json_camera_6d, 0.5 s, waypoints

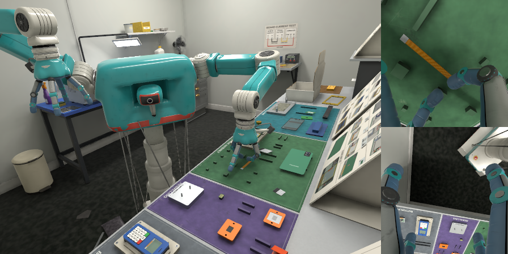R -367 -64 632, 8 92 38, 94 -20 29, 126, tips 0 -73 123, 72 0 123, 0 72 123, -72 0 123. L 191 115 781, 8 92 38, 74 20 -65, 12, tips 0 14 110, 95 0 110, 0 -12 110, -92 0 112. Base. Camera 447, -7 -92 -39
{"right": {"position": [-0.367, -0.064, 0.632], "rotation": [-0.338, -0.331, 0.881, 0.938, -0.198, 0.286], "gripper": 0.126, "thumb": [0.000, -0.073, 0.123], "index": [0.072, 0.000, 0.123], "middle": [0.000, 0.072, 0.123], "ring": [-0.072, 0.000, 0.123]}, "left": {"position": [0.191, 0.115, 0.781], "rotation": [0.673, -0.327, 0.663, 0.736, 0.203, -0.646], "gripper": 0.012, "thumb": [0.000, 0.014, 0.110], "index": [0.095, 0.000, 0.110], "middle": [0.000, -0.012, 0.110], "ring": [-0.092, 0.000, 0.112]}, "base": [0.000, 0.000, 0.000]}

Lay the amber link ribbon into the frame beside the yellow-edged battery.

{"right": {"position": [-0.367, -0.063, 0.632], "rotation": [-0.338, -0.331, 0.881, 0.938, -0.198, 0.285], "gripper": 0.126, "thumb": [0.000, -0.073, 0.123], "index": [0.072, 0.000, 0.123], "middle": [0.000, 0.072, 0.123], "ring": [-0.072, 0.000, 0.123]}, "left": {"position": [0.195, 0.130, 0.786], "rotation": [0.669, -0.335, 0.664, 0.739, 0.203, -0.642], "gripper": 0.014, "thumb": [0.000, 0.013, 0.111], "index": [0.097, 0.000, 0.109], "middle": [0.000, -0.014, 0.111], "ring": [-0.095, 0.000, 0.109]}, "base": [0.000, 0.000, 0.000]}
